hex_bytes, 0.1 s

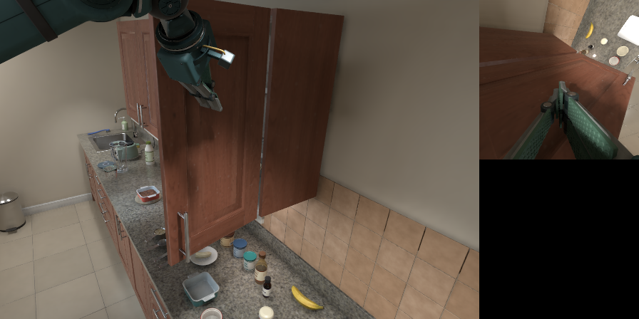R -68 151 736, 19 71 68, -38 69 -62, 0. Camera 2017, 1 39 92, 100 -3 0

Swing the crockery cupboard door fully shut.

75B7D58397FE81C7B2FFB
